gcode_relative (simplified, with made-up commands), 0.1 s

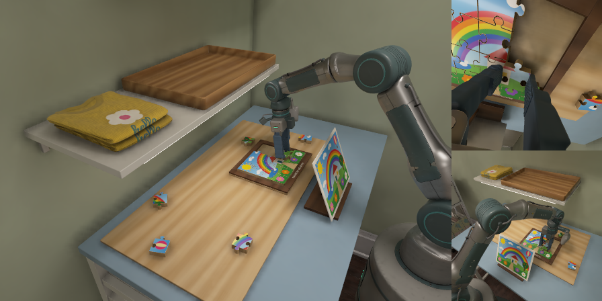R 594 -93 50, -20 -5 -98, 26 -97 0, 44. Base. Camera 45 783 694, 60 -59 -54, -71 -70 -1

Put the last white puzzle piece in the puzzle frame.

G91 G1 X0.6 Y-1.0 Z0.0 A0.0 B0.0 C0.0 S34.6
